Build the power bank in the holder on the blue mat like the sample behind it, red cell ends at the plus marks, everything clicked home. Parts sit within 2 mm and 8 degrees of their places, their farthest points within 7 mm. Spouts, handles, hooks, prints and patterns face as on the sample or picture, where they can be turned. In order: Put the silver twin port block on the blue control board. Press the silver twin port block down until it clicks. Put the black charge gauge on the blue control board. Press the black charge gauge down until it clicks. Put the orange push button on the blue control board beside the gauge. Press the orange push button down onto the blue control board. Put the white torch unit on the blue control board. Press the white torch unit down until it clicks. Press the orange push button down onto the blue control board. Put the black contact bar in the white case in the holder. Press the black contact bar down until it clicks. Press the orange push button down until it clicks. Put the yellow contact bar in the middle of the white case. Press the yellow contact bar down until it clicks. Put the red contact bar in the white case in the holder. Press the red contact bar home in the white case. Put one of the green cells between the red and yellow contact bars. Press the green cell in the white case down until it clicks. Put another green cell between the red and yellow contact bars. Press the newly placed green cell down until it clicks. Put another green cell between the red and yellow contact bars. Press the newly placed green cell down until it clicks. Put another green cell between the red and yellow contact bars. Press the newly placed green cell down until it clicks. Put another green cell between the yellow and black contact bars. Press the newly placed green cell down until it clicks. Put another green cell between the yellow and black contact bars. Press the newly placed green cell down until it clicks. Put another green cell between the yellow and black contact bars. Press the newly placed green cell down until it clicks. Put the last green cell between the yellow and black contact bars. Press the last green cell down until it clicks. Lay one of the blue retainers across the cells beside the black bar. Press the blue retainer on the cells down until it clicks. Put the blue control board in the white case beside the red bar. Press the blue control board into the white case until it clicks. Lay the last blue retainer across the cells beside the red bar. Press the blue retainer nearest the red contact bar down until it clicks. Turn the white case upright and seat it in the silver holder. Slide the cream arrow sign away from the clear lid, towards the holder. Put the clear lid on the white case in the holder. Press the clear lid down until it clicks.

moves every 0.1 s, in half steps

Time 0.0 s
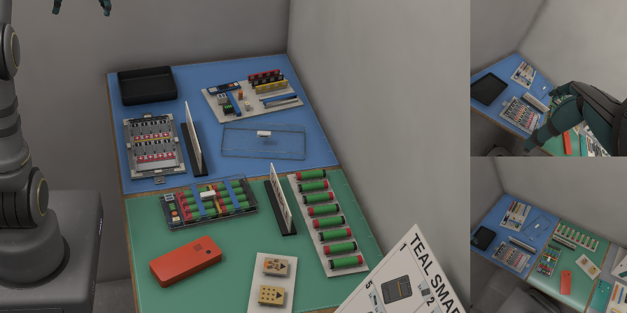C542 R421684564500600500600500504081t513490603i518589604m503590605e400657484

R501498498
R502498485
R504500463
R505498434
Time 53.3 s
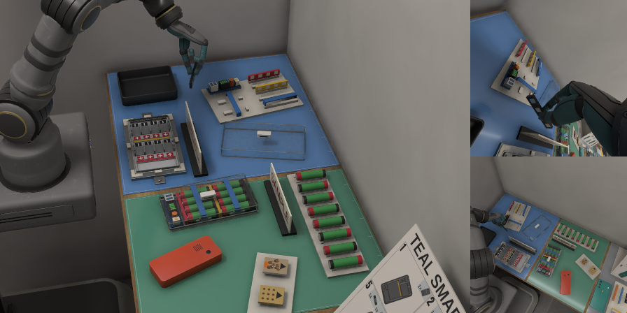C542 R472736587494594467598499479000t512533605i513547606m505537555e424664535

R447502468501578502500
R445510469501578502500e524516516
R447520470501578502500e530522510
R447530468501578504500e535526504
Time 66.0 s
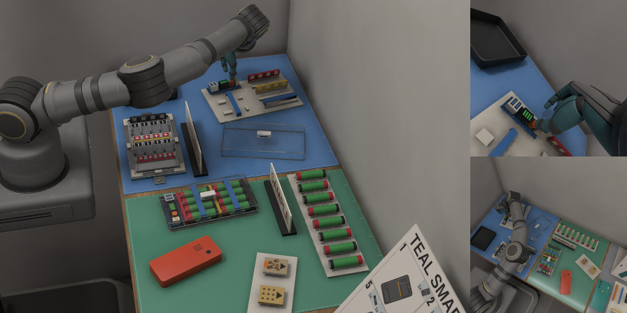C542 R494753611501600499462502592015t512519605i512557606m505537562e454704531

Rt503502501
hold
Rt503503501
Rt503503500
hold
R501530502t503504500
R501528504
R499528504
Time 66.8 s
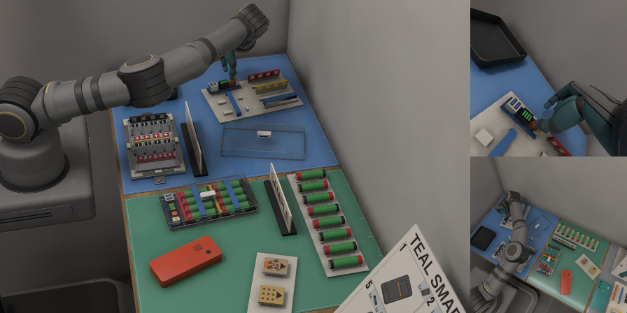C542 R494753611502600499462502592015t512519605i512557606m505537562e454704531

Rt503505500
Rt503506499
R501528502t504507499
hold
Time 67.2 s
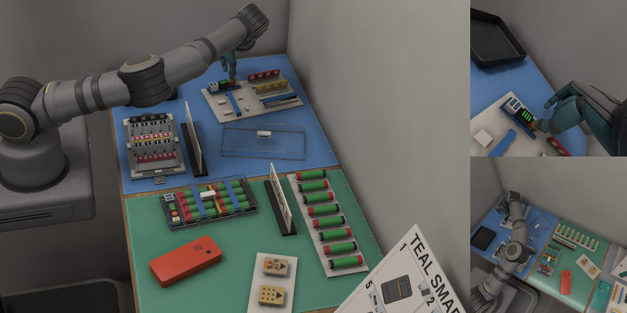C542 R494753612502600499462502592016t512519605i512557606m505537562e454704531

Rt504507499
Rt504508499
R501526502
R501522502
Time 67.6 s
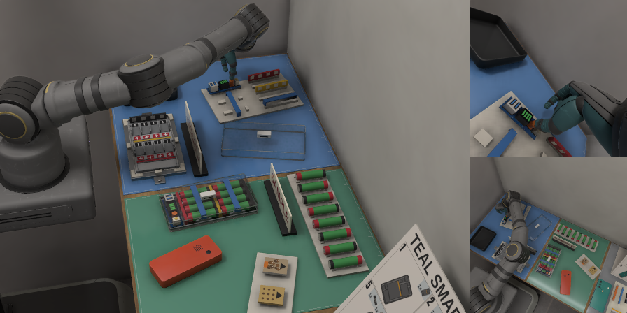C542 R494753611502600499462502592015t513519605i512557606m505537562e454704531

R502516499t503509499
R501510498
R501504498t503508499
R499498498
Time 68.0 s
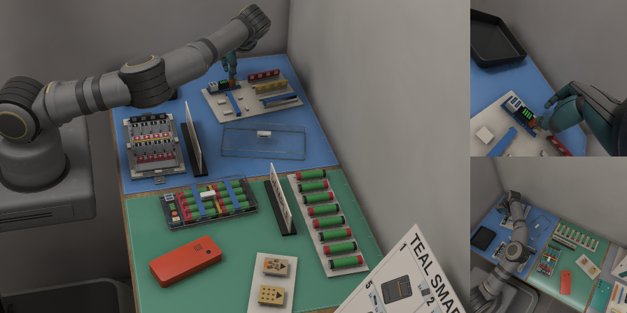C542 R494753611501600499462501592010t514524604i512557606m505537562e454704531

R500492500t502504500
Rt501501500
Rt498496501
R499498498t497494501
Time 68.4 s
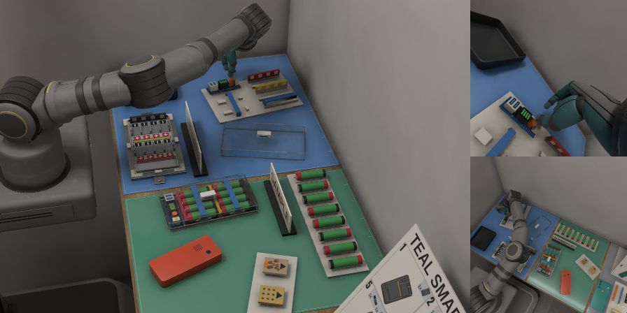C542 R494752611500600500461500592009t514525604i512557606m505537562e454704531

hold
Rt499497500
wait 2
R498500501
R499500502
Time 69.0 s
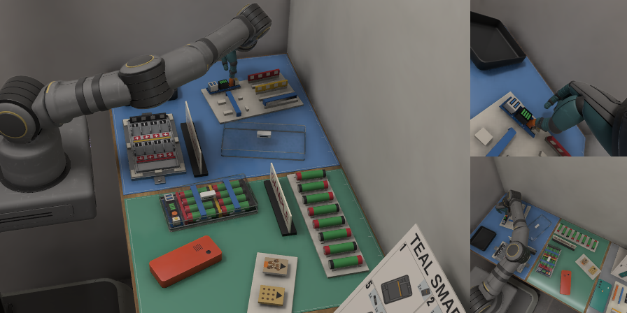C542 R494752611500600500461500592013t513521605i512557606m505537562e454704530

R499502502
R500504500
R500508500
R500510500
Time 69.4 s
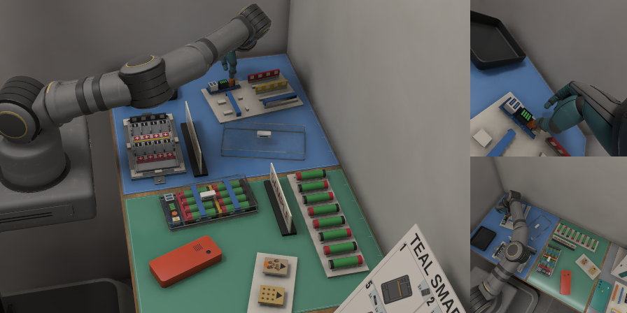C542 R494753612500600500461500592013t513521605i512557606m505537562e454704530

R500508500
hold
hold
R500510500
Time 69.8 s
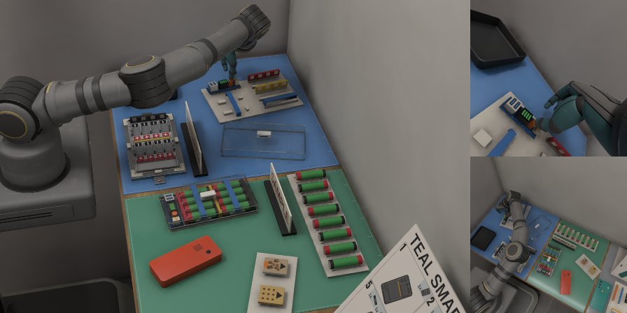C542 R494753612500600500461500592013t513521604i512557606m505537562e454704531

R500512500
R500516500
R500518500
hold
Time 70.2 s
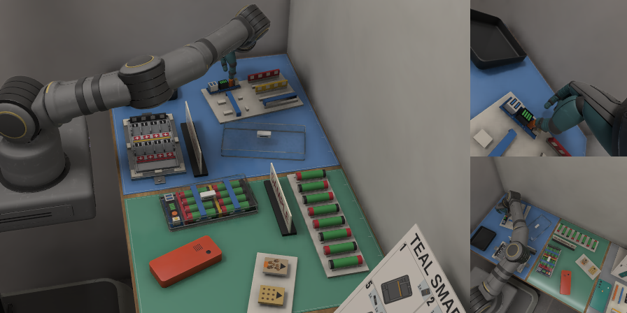C542 R494753612501600500462501592013t513521604i512557606m505537562e454704531

hold
hold
R502520501
hold
R502524501
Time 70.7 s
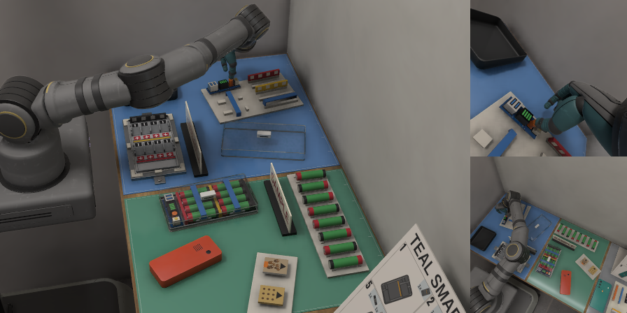C542 R494753612501600499462501592014t513521604i512557606m505537562e454704531

R502526501
Rt499500501
hold
Rt499502501
hold
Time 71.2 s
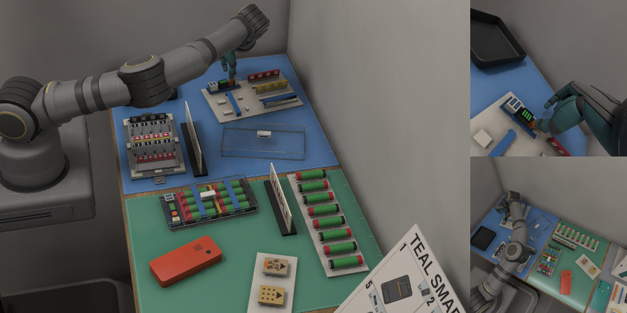C542 R494753612501600499462501592015t513520605i512557606m505537562e454704531

hold
R504518499
R502510499t499503500
R502502499
R502496499
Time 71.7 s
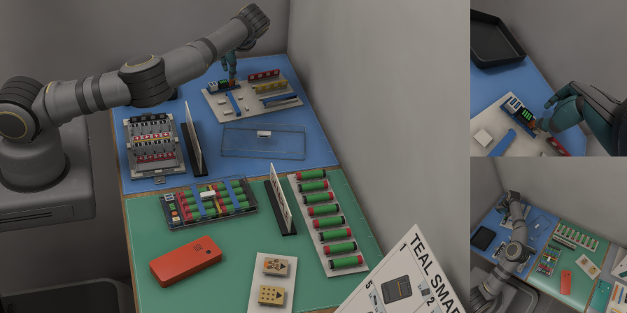C542 R494753612501600499462501592013t512521605i512557606m505537562e454704531

R502494499t500501500
R500492500
Rt500499500
hold
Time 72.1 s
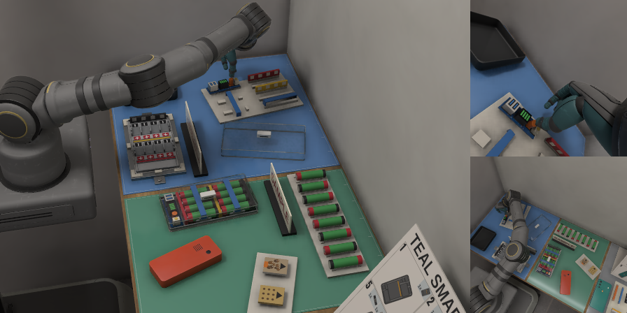C542 R494752612500600500461500592012t512522605i512557606m505537562e454704531

R500502500
R500506500
R500512500
R500514500
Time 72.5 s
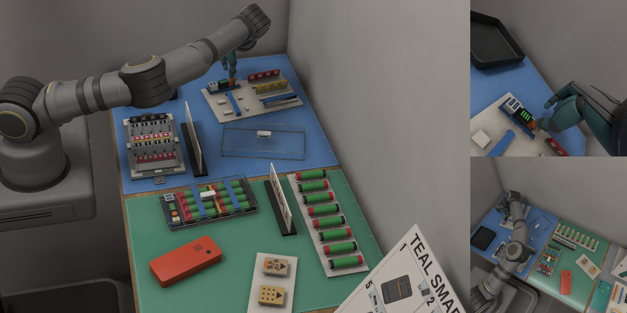C542 R494753612500600500461500592013t512521605i512557606m505537562e454704531

R500516500
R502520499t501499500
R502520499
Rt501499500
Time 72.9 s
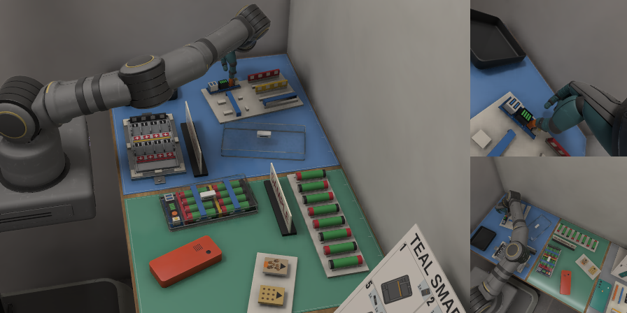C542 R494753612501600500462501592013t513522604i512557606m505537562e454704531

hold
hold
hold
R502518501
R502520501
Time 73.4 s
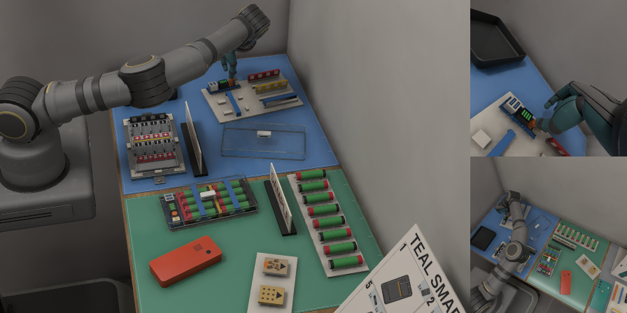C542 R494753612501600499462501592013t513521604i512557606m505537562e454704531

hold
R502522501
Rt500499501
hold
hold
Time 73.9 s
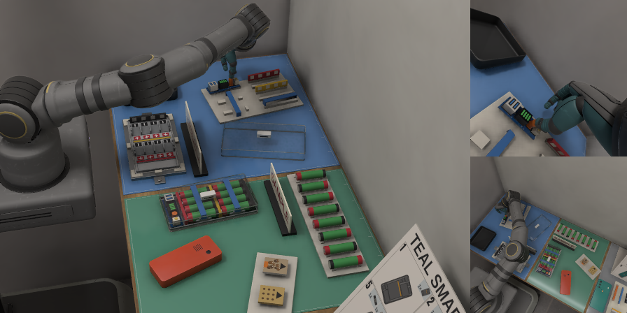C542 R494753612501600499462501592014t513521604i512557606m505537562e454704532

R504524499
R504526499
hold
R504526501
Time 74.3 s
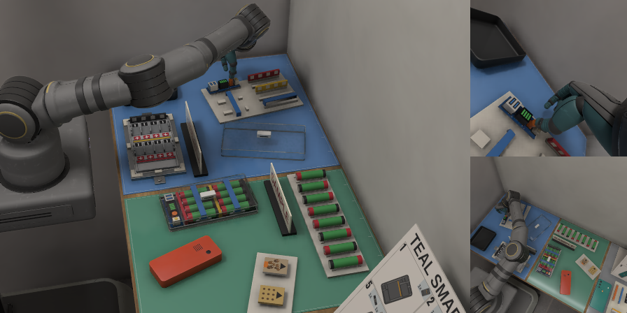C542 R494754612501600499462501592014t513521604i512557606m505537562e454704532

hold
Rt499499502
hold
hold
R504528499
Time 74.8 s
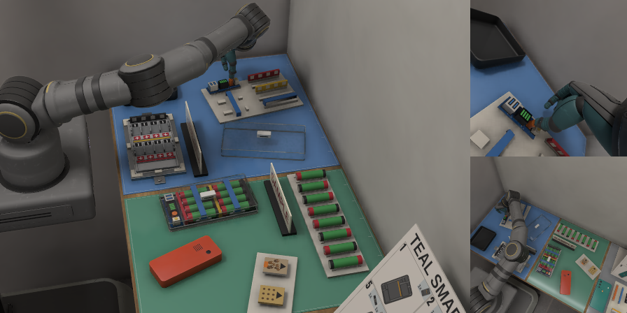C542 R494753612501600499462501592014t513521605i512557606m505537562e454704532

R504524499
R504504499
R510480497504500501500t499504500i500496500
R538466487509502489500t500508498i501494499
R567460472513504475500t499504499i500497500
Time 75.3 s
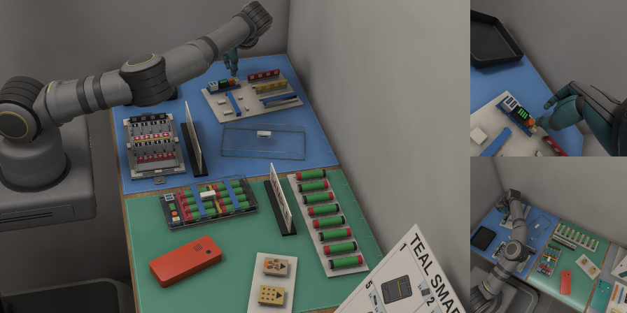C542 R496751612502600501462500592008t513524605i513554606m505537562e454704532

R593476462516506464500t500501499i500499500
R601490460517506459500
R590506465514504464500
R567514472510504472500
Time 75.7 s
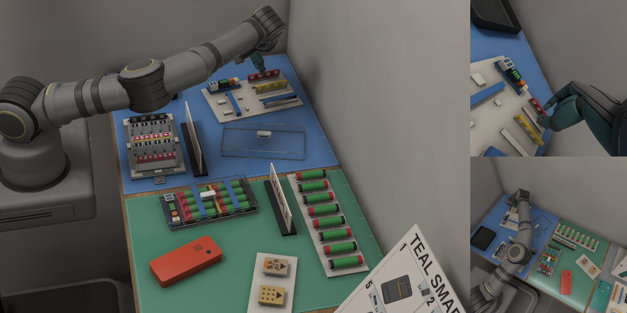C542 R514748605525596510465500594007t513526604i513553606m505537562e454705527

R537518485
R517514493
R504510499501500498500
hold
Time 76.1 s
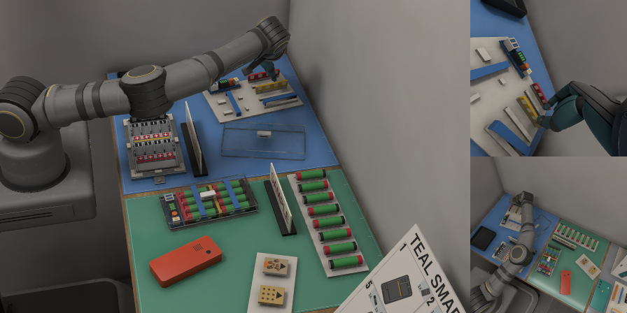C542 R519751604532594512466500594007t513526604i513553606m505537562e455707526

hold
hold
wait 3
R500510500
R502522499
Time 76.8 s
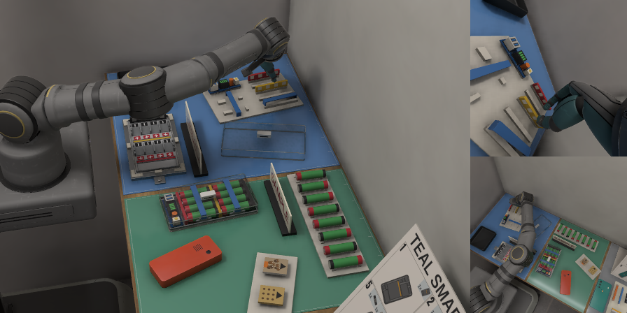C542 R519751604532594512466500594007t513526604i513553606m505537562e455707525

R502526499e504504505
R500522500t500502500i500496500e501500504
R500516500500500500500t500504500i501494500e501498504
R499512498t500504500i501494500
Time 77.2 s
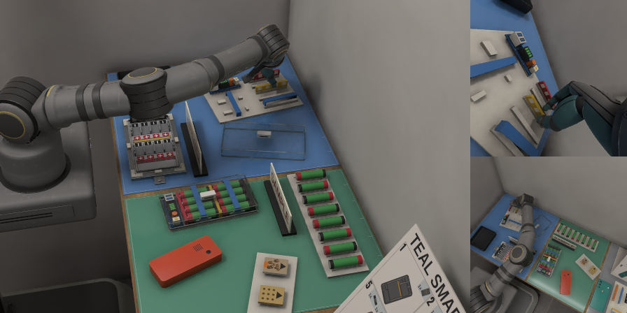C542 R519756604532594512466500594004t513527604i513550606m505537562e455708526

Rt500504500i501494500
Rt500504500i501494499
Rt500504500
Rt500502499
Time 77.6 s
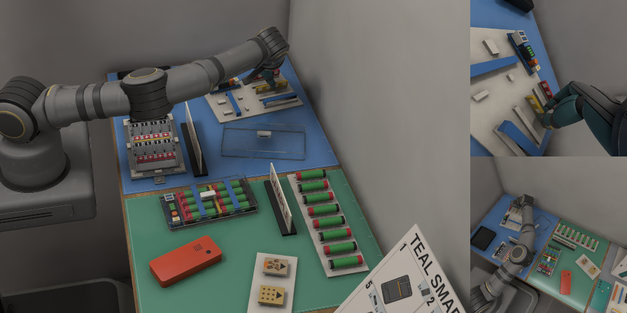C542 R519756604532594512466500594000t513530605i514545606m505537562e455708526

Rt501507497i501492497m500500498
Rm500500497
R500498500
R500494500m500500497
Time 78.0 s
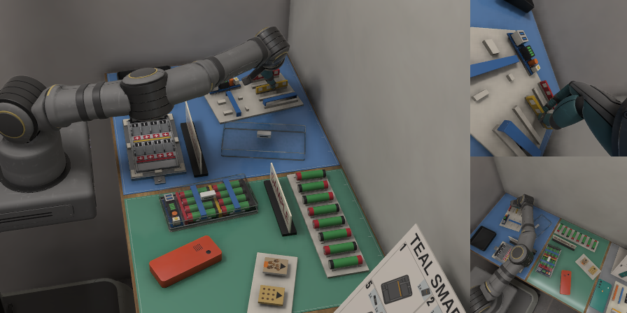C542 R519756604532594512466500594000t513531604i514545605m505537560e455708526

R498472499
R494450495500506500500m500500497
R480444487500528500500
R464456477500552500500
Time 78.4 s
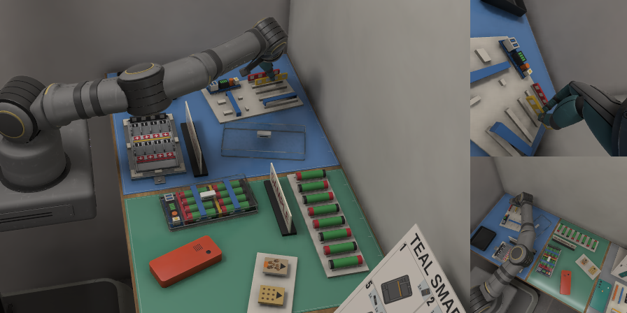C542 R518750603533594510471500596000t513531604i514545605m506537556e453703524

R451472469500566500500i501493498m500500498
R446480466501570502500
R444486467501572502500
R445488469501572502500
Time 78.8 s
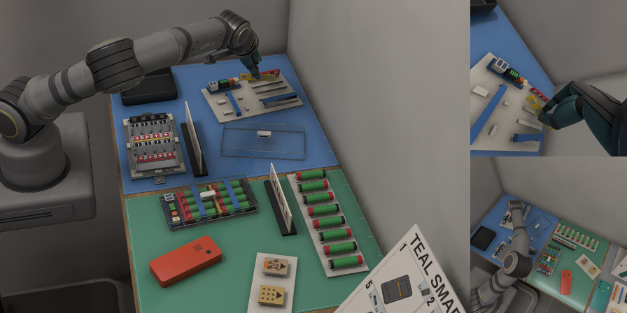C542 R509745597534594495514500599000t513531604i514545606m506537555e441682516

R447488468501572502500
R449484467501572502500e391406576
R450482467500574500500e398430570
R450482467500574500500e414452553
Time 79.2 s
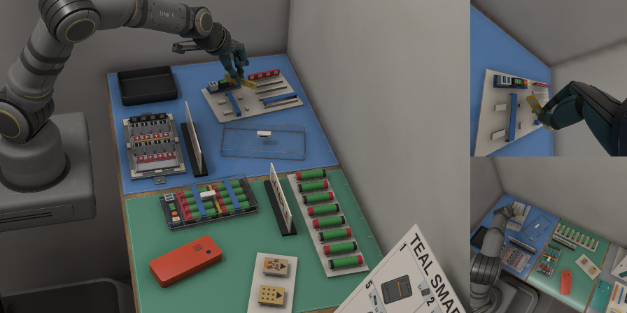C542 R499743590528594481556500583000t513531604i514545606m506537554e422663529

R452482466500574500500e433468535
R452482466500574500500e451480519
R452482466500574500500e467488508
R452484464500574500500e482494501
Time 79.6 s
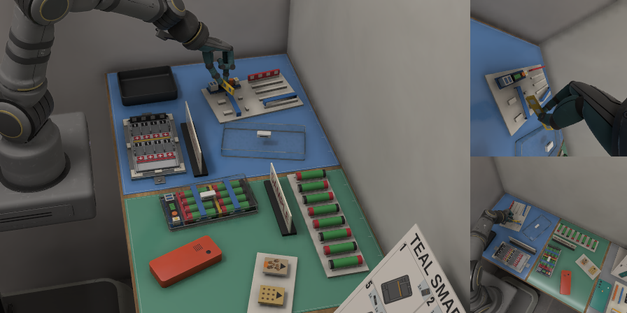C542 R490740584517594470588500548000t513531604i514545606m506537554e411659533

R452484464500574500500e496500495
R452484464500574500500e505502494
R454486464501574502500e515504494
R454486464501574502500e516504497
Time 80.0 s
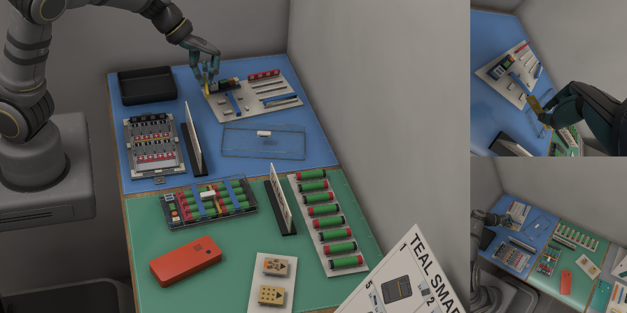C542 R481737578504594466600499510000t513531604i514545606m506537554e410658533

R452492464501574502500e517506501
R450496465501572502500e524510497
R451500462501572502500e526510496
R451500462501574502500
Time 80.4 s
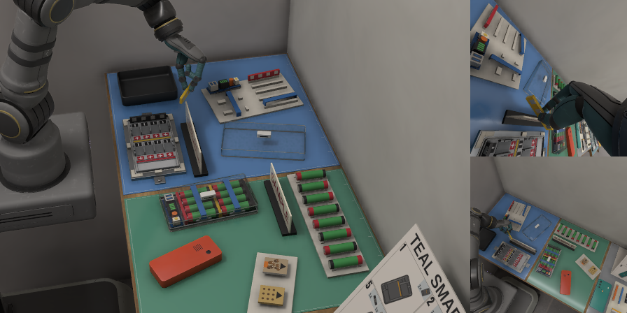C542 R471736571487594469591499459000t513531604i514545606m506537554e413660533

R451500462501574502500
R451502462501574502500
R451512460501572502500
R451526460501572502500
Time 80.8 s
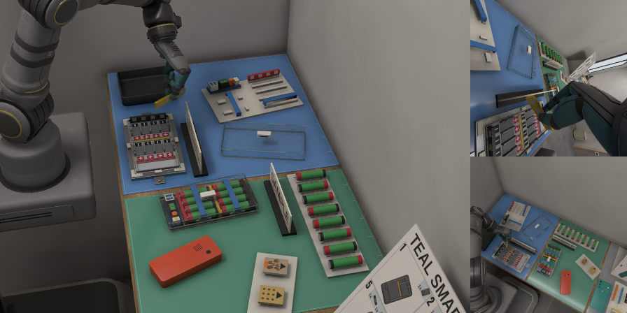C542 R461737564474594479563500422000t513531604i514545606m506537554e415660533

R451548460499572502500e533514484
R453564462499570502500e542520481
R466570470501552502500
R480564483500530500500
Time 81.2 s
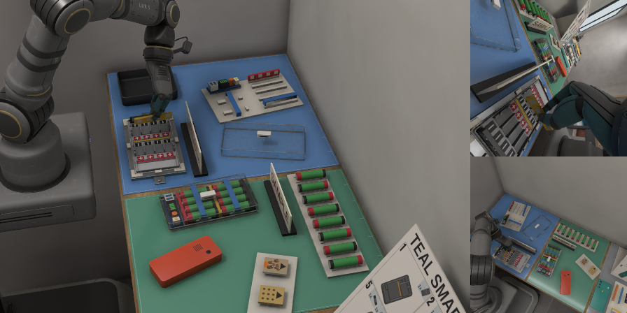C542 R453747558467594491525500403000t513531604i514545606m506537554e421663530

R492546494500512500500
R498526499e525514493
R500512500e517510489
Re513510488
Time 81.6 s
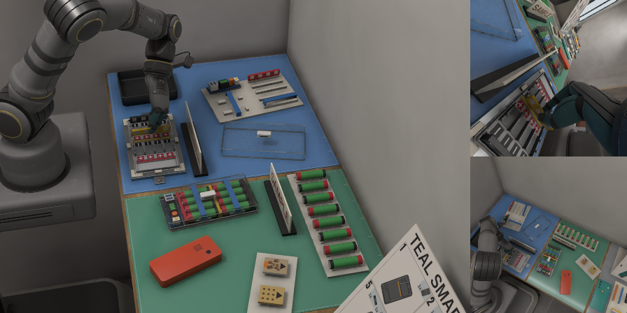C542 R451753557467594493520499402000t513531604i514545606m506537554e426666529

hold
hold
hold
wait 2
R503508497491502498500
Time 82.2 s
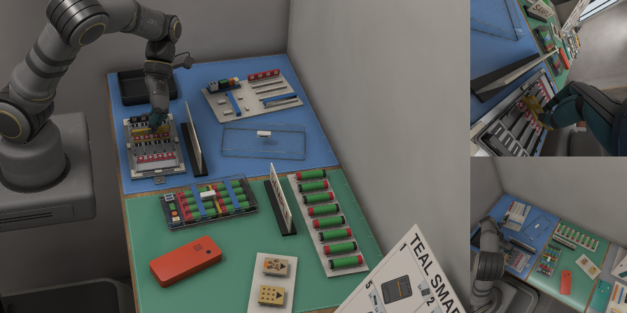C542 R451754557467594493520500402000t513531604i514545606m506537554e427667528

R503514495484504496500
R503516495486502496500
R501512498
R499508498
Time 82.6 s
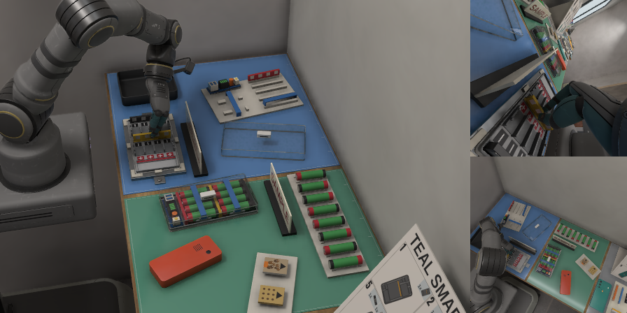C542 R452756556468594486519492402000t513531604i514545606m506537554e431669530

R500508500t501505499i501494498
Rt500502500i500498500
Rt500499500i500501500
Rt500499500i500501500
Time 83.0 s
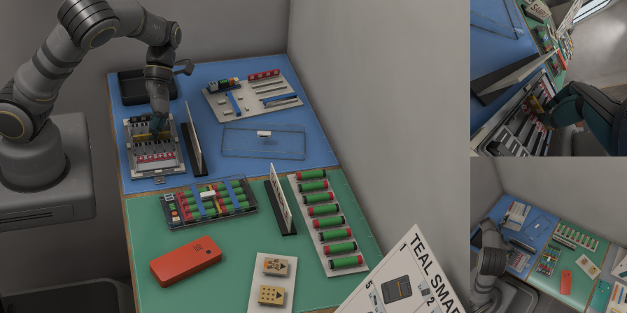C542 R452757557469594486519492402000t512530604i514546606m506537554e431669530

Rt501498500i500502500
Rt501497500i500502500
Rt500494500i499507500m500500501
Rt500494500i499509499m500499503
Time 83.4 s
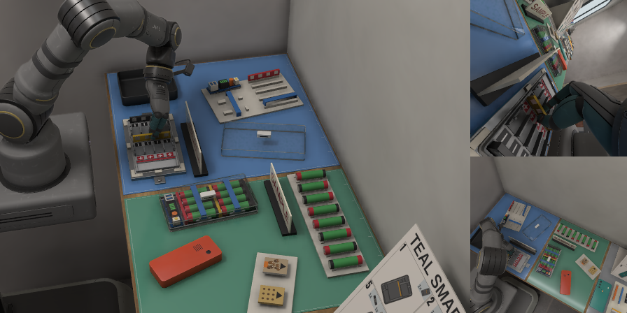C542 R452757557469594486519492402004t513526604i513549606m506537555e431670530

Rt500496500m500498504
Rt500499500m500500505
hold
R501498498t500499501m500501503
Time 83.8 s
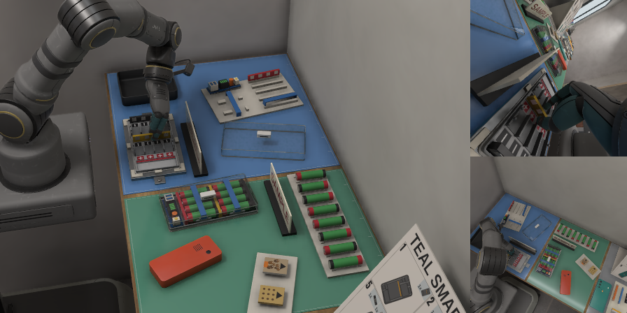C542 R452757557469594486519492402008t513524604i513554605m506536560e431670530

R501496498t500498501i500503501
Rm500500502
R500496500i499503501
R500490500
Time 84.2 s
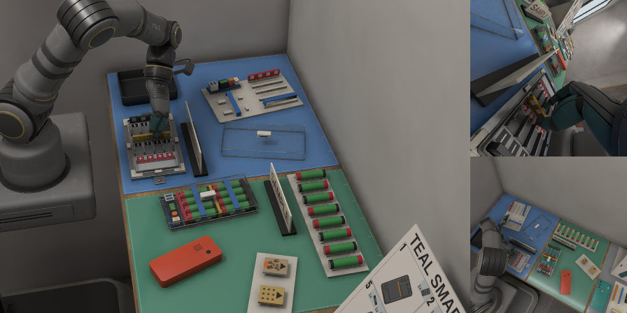C542 R452756556469594486519492402010t513523605i513555605m506536562e431669530

R499482498t500496500i499504501
R500482492505500488500t500497500i500502500
R498488486510500476500t500499500i500500499
R496492480514500469500
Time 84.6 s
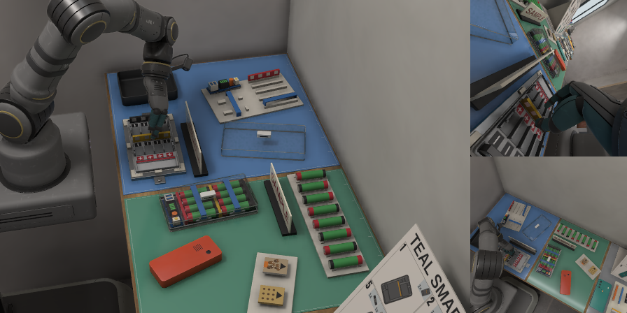C542 R452754556475596489518493402014t513520605i512558606m506536562e426666529

R496494480516498468500
R496494480515498466500
R497496482514498469500
R498500486508500479500
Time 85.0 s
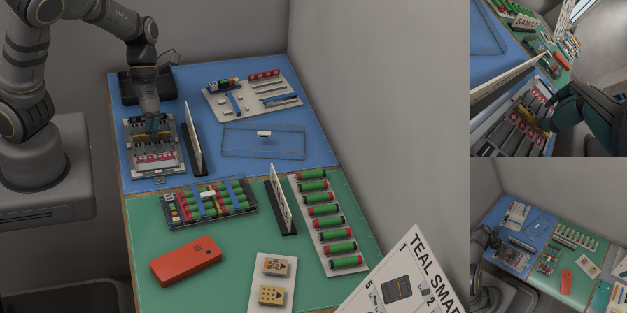C542 R452753553496600498518499402013t513521605i512558605m506536562e407658532

hold
hold
hold
hold
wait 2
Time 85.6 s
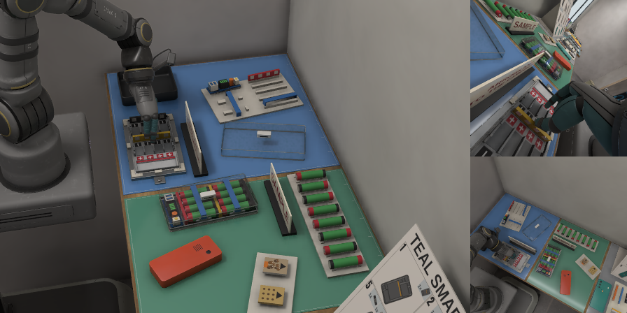C542 R452753552500600500518500402013t513521605i512558605m506536562e401656535

R499500498
R498504499
R498506499
R499510498
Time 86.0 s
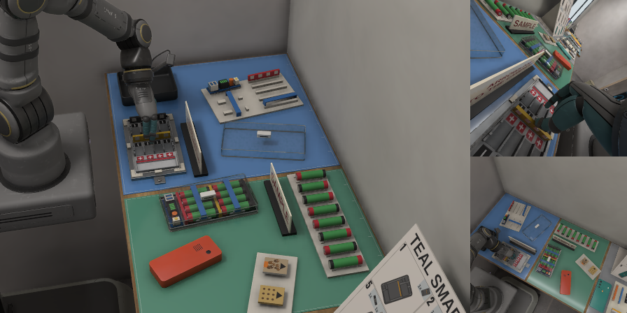C542 R451754552500600500518500402013t513521605i512558605m506536562e402657535

R502514499502500499500
R502520499
R501524498
R499528496
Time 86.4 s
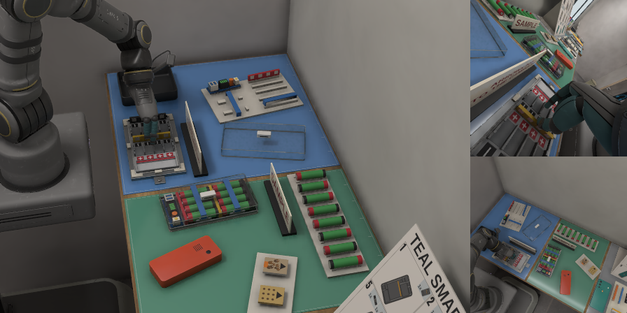C542 R452755553500600502519501402011t511524603i512558605m506536562e405657532

Rt502497501
R504502499500500500500t503495501i500501500
R504500499t504493502
R504500499t505492503
